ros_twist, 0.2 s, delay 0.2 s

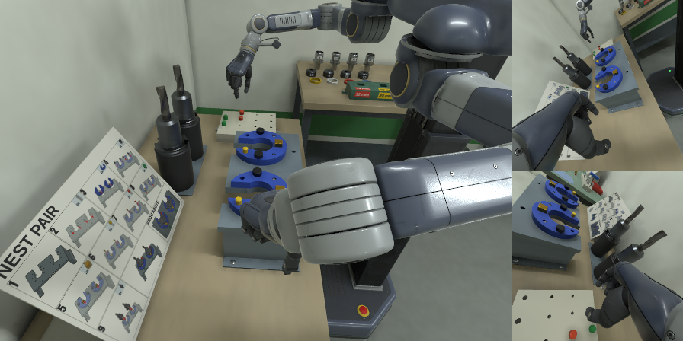R 464 -268 196, 1 1 -100, 50 86 2, 28, tips 15 17 124, 15 76 125, 6 44 74, -10 40 66, -22 39 59. L 344 477 291, 0 0 -100, -34 94 0, 34, tips 15 -13 124, 15 -80 125, 6 -44 74, -10 -40 66, -21 -39 59. Base. Camera 379 738 656, 1 -77 -64, -100 -5 3

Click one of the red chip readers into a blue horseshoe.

right_twist: {linear: {x: 0.015, y: -0.109, z: -0.189}, angular: {x: 0.00, y: 0.00, z: 0.00}}
right_gripper: {position: 0.028}
right_thumb: {thumb_x: 0.000, thumb_y: 0.000, thumb_z: 0.000}
right_index: {index_x: 0.000, index_y: 0.000, index_z: 0.000}
right_middle: {middle_x: 0.000, middle_y: 0.000, middle_z: 0.000}
right_ring: {ring_x: 0.000, ring_y: 0.000, ring_z: 0.000}
right_little: {little_x: 0.000, little_y: 0.000, little_z: 0.000}
left_twist: {linear: {x: 0.000, y: 0.000, z: 0.000}, angular: {x: 0.00, y: 0.00, z: 0.00}}
left_gripper: {position: 0.033}
left_thumb: {thumb_x: 0.000, thumb_y: 0.000, thumb_z: 0.000}
left_index: {index_x: 0.000, index_y: 0.000, index_z: 0.000}
left_middle: {middle_x: 0.000, middle_y: 0.000, middle_z: 0.000}
left_ring: {ring_x: 0.000, ring_y: 0.000, ring_z: 0.000}
left_little: {little_x: 0.000, little_y: 0.000, little_z: 0.000}
cmd_vel: {linear: {x: 0.000, y: 0.000}, angular: {z: 0.00}}
